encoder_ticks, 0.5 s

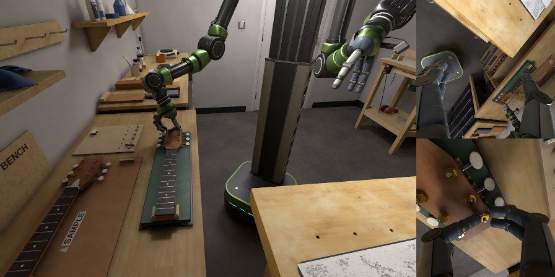R joints 13 27 54 28 -96 62, 593 -305 51, 4 -14 -99, 24 -96 15, 13, tips 0 -15 130, 12 14 131, -12 14 131. L joints 32 -4 141 40 -92 148, 440 323 349, 27 -9 -96, 91 -31 29, 126, tips 0 75 145, 12 -74 147, -12 -74 147. Torso joints 831. Base. Camera 1137 335 557, -67 -49 -56, -58 81 -2
2196,2350,2667,2366,958,2754,13,0,-15,130,12,14,131,-12,14,131,2412,2007,3652,2508,997,3737,126,0,75,145,12,-74,147,-12,-74,147,831,0,0,2048

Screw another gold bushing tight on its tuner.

2177,2391,2597,2251,851,2434,0,0,-8,130,12,6,131,-12,7,131,2412,2006,3653,2509,997,3737,126,0,75,145,12,-74,147,-12,-74,147,831,0,0,2048
